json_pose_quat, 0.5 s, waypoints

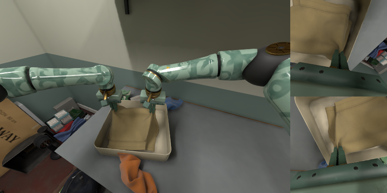R 500 -36 169, 6 -1 -100, 12 99 0, 3. L 520 168 161, 5 -2 -100, 11 99 -1, 4. Base. Head 0 40. Camera 155 0 555, 77 0 -64, 0 -100 0
{"right": {"position": [0.500, -0.036, 0.169], "rotation": [0.030, 0.060, 0.998, -0.002], "gripper": 0.003}, "left": {"position": [0.520, 0.168, 0.161], "rotation": [0.026, 0.054, 0.998, -0.007], "gripper": 0.004}, "base": [0.000, 0.000, 0.000], "head": [0.001, 0.698]}

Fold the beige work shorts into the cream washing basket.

{"right": {"position": [0.537, -0.040, 0.137], "rotation": [0.050, 0.061, 0.997, -0.001], "gripper": 0.001}, "left": {"position": [0.557, 0.165, 0.131], "rotation": [0.048, 0.051, 0.998, -0.009], "gripper": 0.000}}
